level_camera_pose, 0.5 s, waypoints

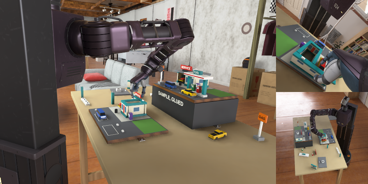R 6 253 927, 2 100 -7, -93 -1 -38, 23, tips 13 15 104, 13 64 105, 5 36 62, -8 34 53, -18 34 49. Base. Camera 1187, 1 25 97, 100 -3 0
R502563482502600493407499462023t500500500i500500500m500500500r500500500l500500500 B500500500

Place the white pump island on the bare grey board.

R487557488503600494408500462024r500500502l500499501
